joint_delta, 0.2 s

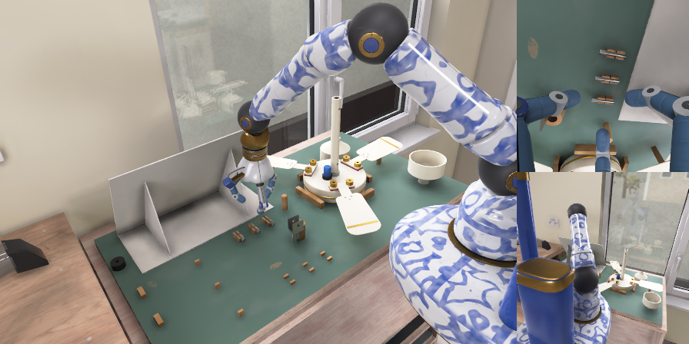R joints -39 42 -14 92 9 42 42, 528 248 135, 10 0 -99, 94 -33 10, 58, tips 0 -37 139, 31 18 138, -33 19 140. Torso joints 570. Base. Camera -175 692 733, 72 -47 -52, -58 -81 -8

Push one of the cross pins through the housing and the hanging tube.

R494512507491493496488493t500503497i496498495m504498494 B500500500
